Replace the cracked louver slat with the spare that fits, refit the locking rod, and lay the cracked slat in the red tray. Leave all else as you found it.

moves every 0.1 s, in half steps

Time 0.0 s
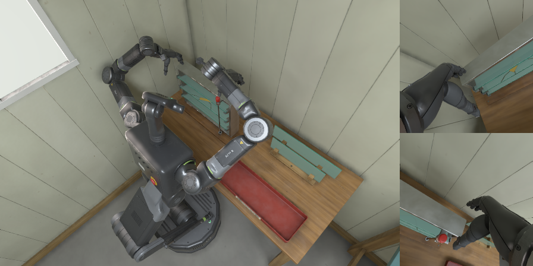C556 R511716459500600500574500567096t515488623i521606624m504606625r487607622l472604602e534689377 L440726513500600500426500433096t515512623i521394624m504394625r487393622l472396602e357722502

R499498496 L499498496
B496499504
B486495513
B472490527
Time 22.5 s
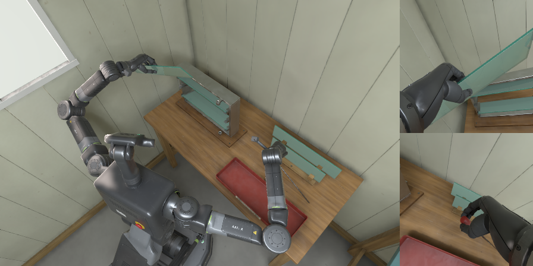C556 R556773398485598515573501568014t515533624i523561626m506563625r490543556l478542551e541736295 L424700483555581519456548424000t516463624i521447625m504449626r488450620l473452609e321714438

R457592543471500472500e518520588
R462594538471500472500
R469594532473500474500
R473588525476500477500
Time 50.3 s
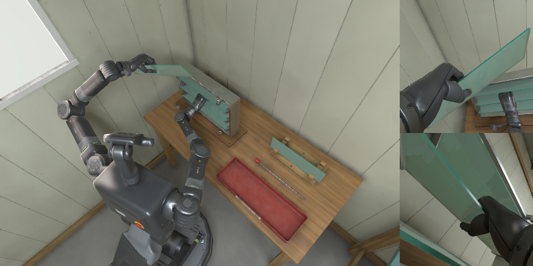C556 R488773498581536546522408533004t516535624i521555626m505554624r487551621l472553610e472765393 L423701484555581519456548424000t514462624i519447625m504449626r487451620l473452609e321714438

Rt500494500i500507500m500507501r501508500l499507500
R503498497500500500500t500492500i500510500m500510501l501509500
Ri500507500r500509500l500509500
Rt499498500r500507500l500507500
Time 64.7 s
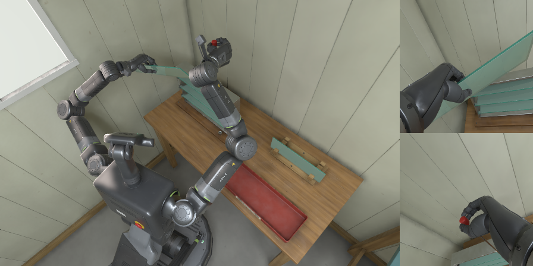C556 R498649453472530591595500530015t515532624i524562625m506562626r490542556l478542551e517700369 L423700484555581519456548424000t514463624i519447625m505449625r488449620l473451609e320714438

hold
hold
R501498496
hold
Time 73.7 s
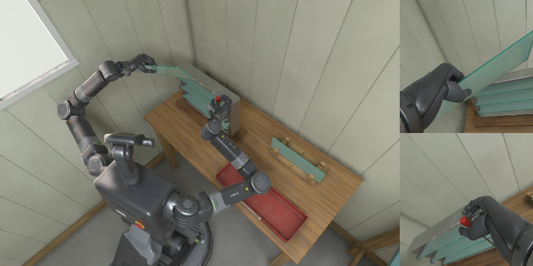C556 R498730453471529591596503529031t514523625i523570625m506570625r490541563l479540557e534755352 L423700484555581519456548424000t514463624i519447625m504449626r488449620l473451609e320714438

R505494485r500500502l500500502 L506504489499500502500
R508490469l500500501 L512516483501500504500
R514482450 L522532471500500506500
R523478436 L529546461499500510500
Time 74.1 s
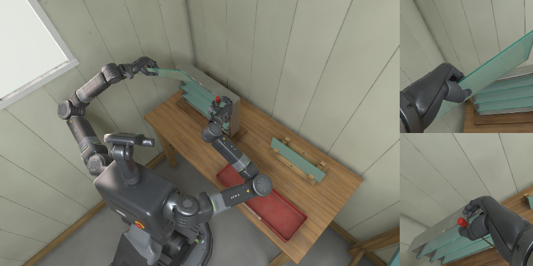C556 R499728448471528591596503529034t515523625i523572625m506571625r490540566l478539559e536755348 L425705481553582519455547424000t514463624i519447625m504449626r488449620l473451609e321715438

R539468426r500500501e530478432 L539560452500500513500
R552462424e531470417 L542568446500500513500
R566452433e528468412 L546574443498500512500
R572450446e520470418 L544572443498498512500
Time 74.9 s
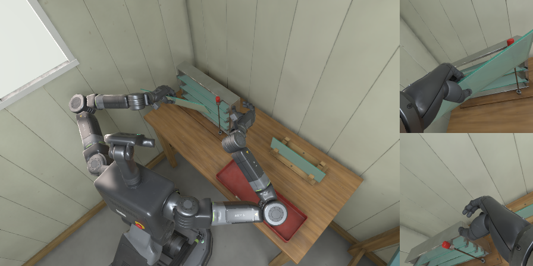C556 R522714427471529591596503529034t515523625i523572625m506571625r490540566l478539559e544745320 L443736460538590519450538422000t514463624i519447625m502449626r488449620l473451609e335715446

R514488490 L541574446499492508500m502508496e574498524
L541576446499492508500e584504525
L543576445500492506500e593510524
L543576445500492506500e601516520
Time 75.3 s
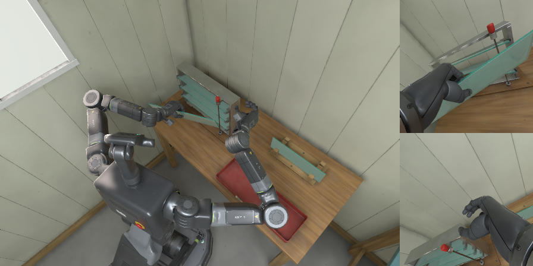C556 R524712425471529591596503529034t515523625i523572625m506571625r490540566l478539559e544744318 L452753449532592521453535419000t514463624i519447625m503449626r488449620l473451609e352716451

L541574444500490506500m502509495e609522514
L541572446500490506500e609526508
L537564451498492506500e596526502
R496496499 L530554459499494504500e582526495
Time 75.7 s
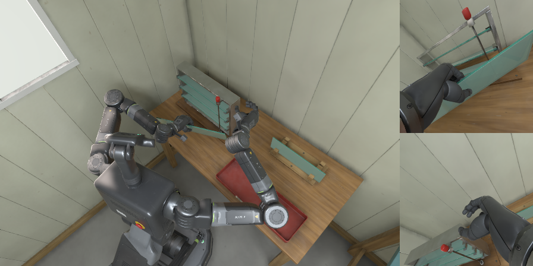C556 R525712425471529591596503529034t515523625i523572625m506571625r490540566l478539559e544744318 L461769438527594523457533416000t514463624i519447625m503449626r488449620l473451609e373721453

L520540471499496504500t503470486m502510494e559522494
L513524479501496503500e542514495
L504510489e522506497
L499500496500500500500i500516493m500513492
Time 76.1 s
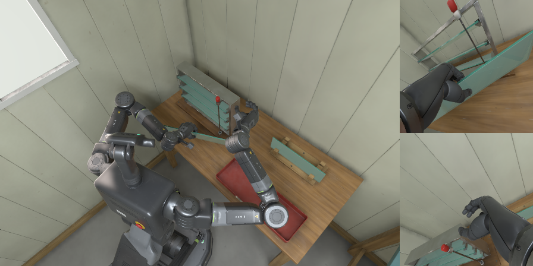C556 R524712425471529591596503529034t515523625i523572625m506571625r490540566l478539559e544744318 L464776434524594524459532415000t515463624i519447625m506449626r488449620l473451609e383724452

L496496499
hold
Li503519491m502509495
Lm502507497
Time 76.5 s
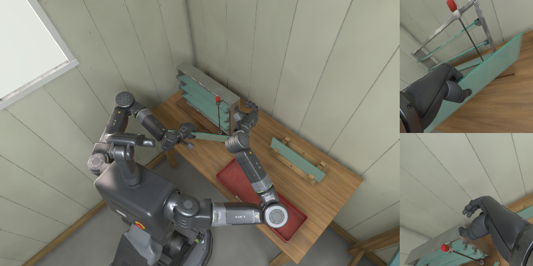C556 R524712426471529591596503529034t515523625i523572625m506571625r490540566l478539559e544744318 L464776434524594523458532415000t515463624i517447625m503450625r488449620l473451609e383724452

R496498499 L496494499
R496498501 Lt501470486i500518492m501509495
Li500516492
Li499513494m501511494r500501500
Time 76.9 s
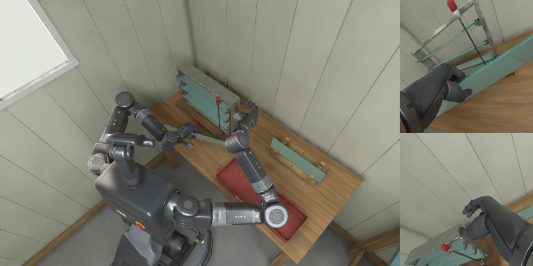C556 R524712426471529591596503529034t515523625i523572625m506571625r490540566l478539559e544745319 L464776434524594523458532415000t515463624i524449625m505449626r488448620l473450609e383724452

Li496507497m500512493
L496494499
Li497510496m501510495r500502499l501501499 B499498497
Li498515493m503506496r500501500l499500500 B499490487
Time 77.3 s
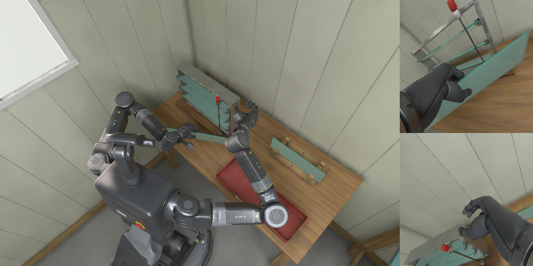C556 R524712426471529591596503529034t515523625i523572625m506571625r490540566l478539559e544745318 L464776434524594523458532415000t515462624i521445626m501450625r488450620l474451608e383724452

B497479471
Li499519491m503507496 B496467455
Li499518492m502510495r500501500 B494458443
Lm501512494r501503499l501501500 B493450432
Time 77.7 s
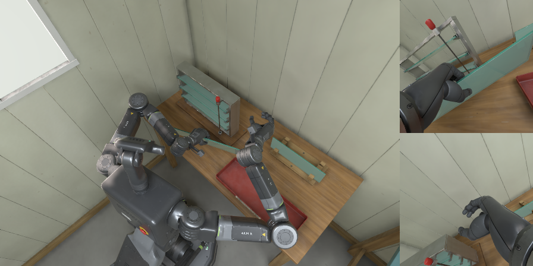C556 R543712405482529594598503518034t515523625i523572625m506571625r490540566l478539559e551744295 L484776420527594520449531420000t514462624i521446625m504448626r487449621l472450609e406724447

B492447426
R495496496 B491446424
Lm502509495 B491446426
Li500519491m502508496 B492450431
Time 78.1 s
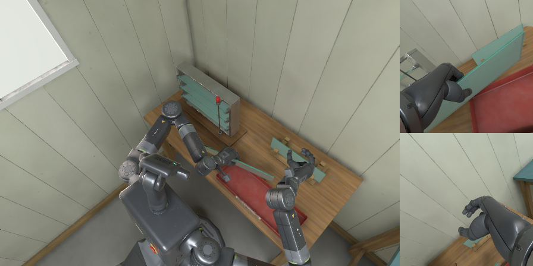C556 R573713359502529596600503497034t515523625i523572625m506571625r490540566l478539559e557744251 L518776386530594514433531433000t515462624i519446626m502449625r488451620l474451609e447724430

B493456439
Lm502509495 B495464450
Li499516493 B497473463
B499485479
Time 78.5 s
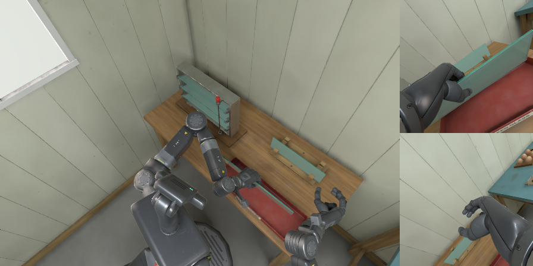C556 R587712323516528594598503482034t515523625i523572625m506571625r490540566l478539559e555744220 L537776358532594509424532444000t515462624i522446625m504449626r488450621l473451609e473724413

Lt502471486i498515493m501512493
Li497513494
Lm499514492l501501499
Lt501470486i497513494m497516490r500503499l499501500
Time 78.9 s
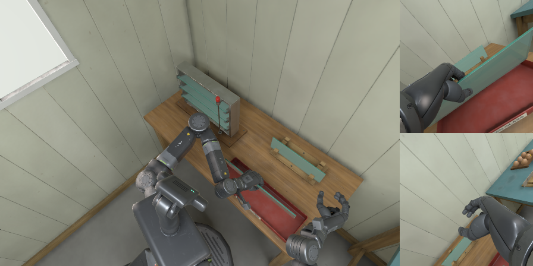C556 R587712322517529594598503481034t515523625i523572625m506571625r490540566l478539559e555745218 L538776357532594509423531445000t516462624i523447625m508449626r488450620l474451609e475724412

hold
Li498514494m499514492l499499500
Li499517493m500511494l500501500
Li499517492m501508495
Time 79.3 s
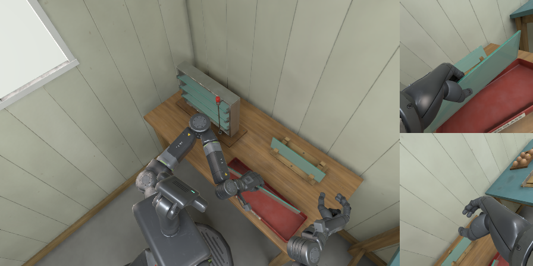C556 R588712321518529594598503481034t515523625i523572625m506571625r490540566l478539559e555745217 L539776356532594509423532445000t517462624i523446626m502451625r488453620l473452609e476724411

Li497516493m502505498l500500501
Li496513494m501506496r500501499
Lm501509495r501504498l502501499
L504502506501504498500i498515494l500501499
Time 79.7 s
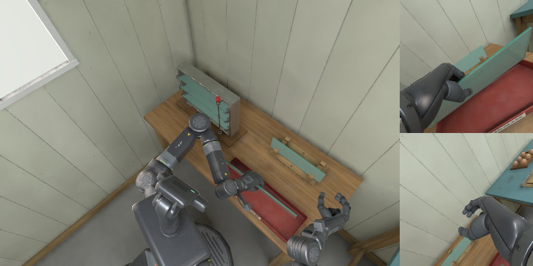C556 R588712321518529594598503481034t515523625i523572625m506571625r490540566l478539559e555745217 L539776356532594509423532445000t516462624i523446626m503449625r488451620l473452609e476724411

L512512514501508498500
L524526529501514496500
L535534536502518494500
L535540536502518494500e472524522
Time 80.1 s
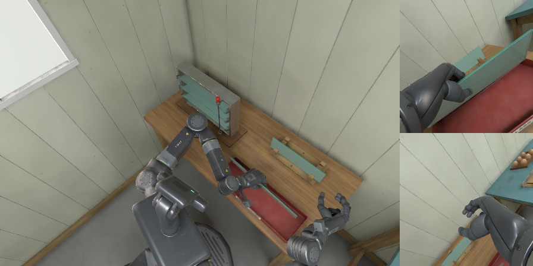C556 R588712321518529594598503481034t515523625i523572625m506571625r490540566l478539559e555745217 L544781361535593507419534452000t516462624i524447626m503449625r488451620l473452609e471728415

L531540529501516496500e477522518
L520536521501510496500e486524510
L512534514501506498500e494522504
L508534509e500522500
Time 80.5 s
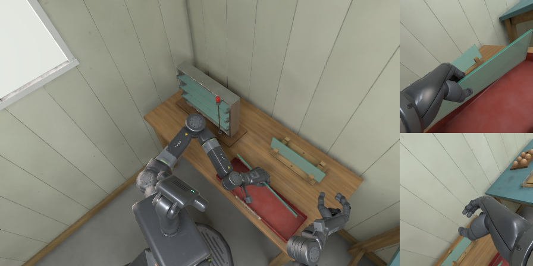C556 R588712321518529594598503481034t515523625i523572625m506571625r490540566l478539559e555745217 L549790366537593505416536459000t517462624i524447626m503449625r488451620l473452609e468733417

L506536508e503522497
L504532508e501522498
L502528507499500497500e501522498
L501514503t499470485i496516492m501507496e501512498
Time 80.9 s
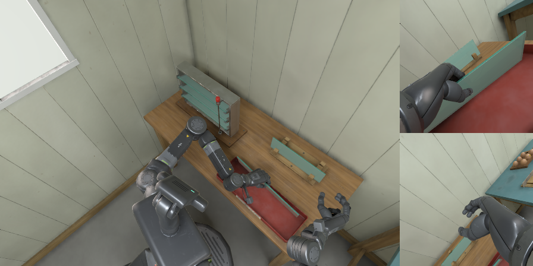C556 R588712321518529594598503481034t515523625i523572625m506571625r490540566l478539559e555744217 L551798367537593504416536459000t517462624i524446626m503450625r489453620l473452609e468738417

hold
hold
hold
L497494501
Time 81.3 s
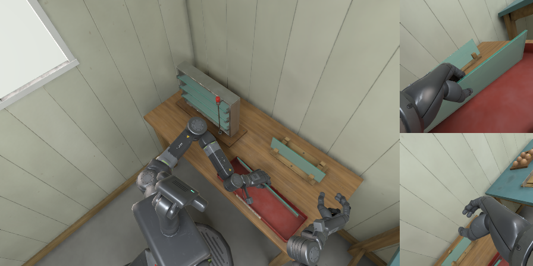C556 R588712321518529594598503481034t515523625i523572625m506571625r490540566l478539559e554744217 L551799367538592504416536459000t517462624i524446626m503450625r489452620l473452609e469738417

hold
hold
L499494502
hold
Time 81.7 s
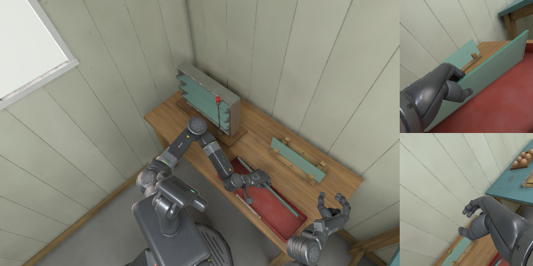C556 R588712321518529594598503481034t515523625i523572625m506571625r490540566l478539559e555744217 L551799367538592504416536459000t517463624i525446626m503450625r489452620l473452609e468738417

hold
hold
L496496499t498483493i497510496m501504498
Lt500498500i500501500m500501500r500501500
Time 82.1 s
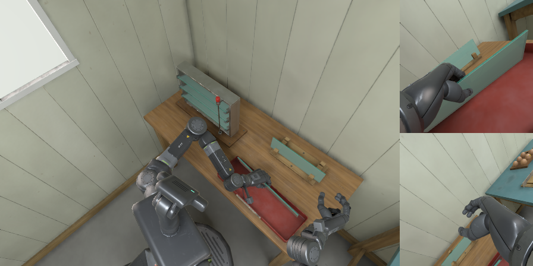C556 R588712321518529594598503481034t515523625i523572625m506571625r490540566l478539559e555744217 L551799367538592504416536459000t517463624i524446626m503450625r489453620l473452609e469738417

Lt500501500i500499500m500499500r500499500l500499500
L497496501t500501500i501498500m500498500r500498500l500498500
Lt500500499i500497500m500497500r500497500l500497500
Lt500500499i501497500m500496500r500496500l500496500
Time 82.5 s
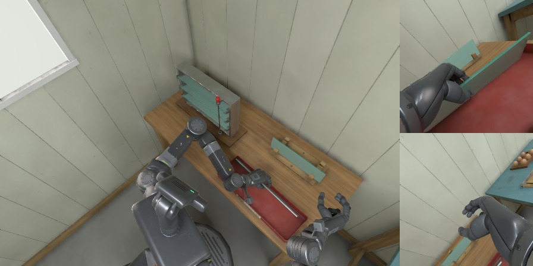C556 R588712321518529594598503481034t515523625i523572625m506571625r490540566l478539559e554744217 L551799367538592504416536460007t517468625i525444626m503448625r489450620l473450609e468738417

Lt499503499i499494500m500491500r500491501l499492500
Li498495500r499491501l499490500
Lt498500499i497497500r499491502
Lt498498499r499495501l500493501
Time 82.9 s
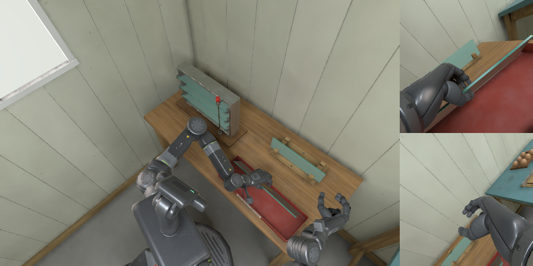C556 R588712321518529594598503481034t515523625i523572625m506571625r490540566l478539559e555744217 L551799367538592504416536459018t516472625i523439626m503440625r488440621l472440609e468738417

L495498496t497502499i498495500m501494500r500493501l500491501
L488498486t498508499i499490500m501489500r500490500l501489501
L481500475t498512499i499487500m501487500r500490500l500487500
L476506471t499512499i500491500r500490500
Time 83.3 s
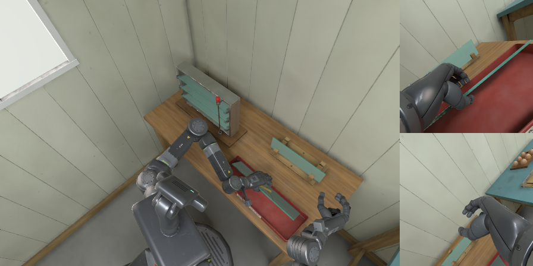C556 R588712321518529594598503481034t515523625i523572625m506571625r490540566l478539559e555744217 L549799364538592504416537460038t514482624i521428626m504428625r488430622l472427610e469739416

L475514473t500508499r500494500
L476522476l500498500e511514491
L479524481t501500500
L482522484t501497500
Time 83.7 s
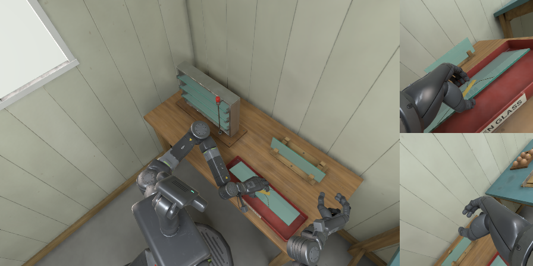C556 R588712321518529594598503481034t515523625i523572625m506571625r490540566l478539559e555744217 L545804359538592504416536459049t514490623i521426626m504426625r488425622l472424609e471743415

L483518486t501495501
L483508486t501492501
L482502486t501492501
L482498486
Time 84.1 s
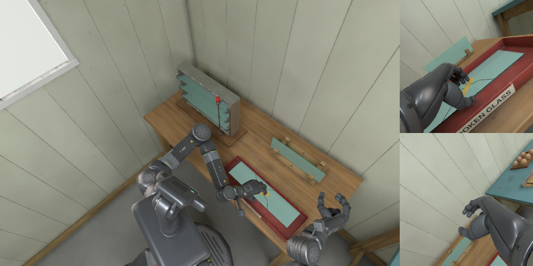C556 R588712321518529594598503481034t515523625i523572625m506571625r490540566l478539559e555744217 L542806356538592504416536459042t515482624i521426626m504426625r488425622l472424609e472746413

L483490486t500497500
L487476489e507484498
L490456493e506470500
L491434495503500499500e503460503
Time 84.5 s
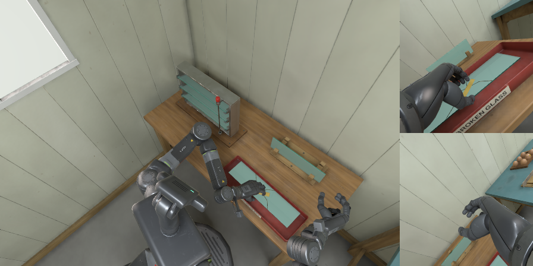C556 R588712321518529594598503481034t515523625i523572625m506571625r490540566l478539559e555745217 L540800354538592504416536460040t515481624i521426626m504426625r488425622l472424609e473744413

L492418498506500494500e503456503
L493406502513500487500e504450501
L496402507516500482500e503448499
L498406508519500481500e503448497
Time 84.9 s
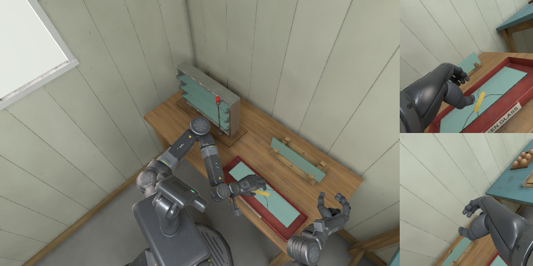C556 R588712321518528594598503481034t515523625i523572625m506571625r490540566l478539559e555745217 L539781355547588513420548463040t515481624i521426626m504426625r488425622l472424609e474734414

L496422507516500484500e501458496
L496442505511500487500e499470497
L498462506507500492500
hold
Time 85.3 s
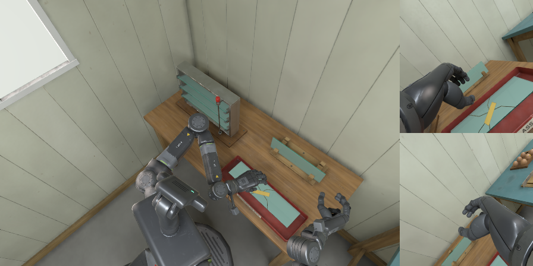C556 R588712321518529594598503481034t515523625i523572625m506571625r490540566l478539559e555744217 L539771356553583519424556467040t515481624i521426626m504426625r488425622l472424609e473727413

L497494501
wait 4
L498500499
hold
hold
